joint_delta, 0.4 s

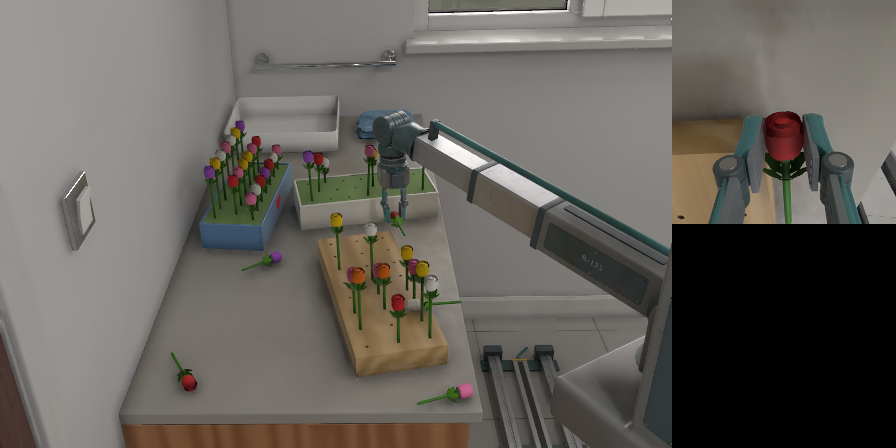R joints -9 98 158 160 1 -102 -151, 794 128 74, -7 1 -100, -33 -94 2, 25. Torso joints 687. Base. Camera -568 1048 983, 76 -42 -49, -50 -87 -3

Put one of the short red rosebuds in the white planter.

R416539510510242581674497 B500500500
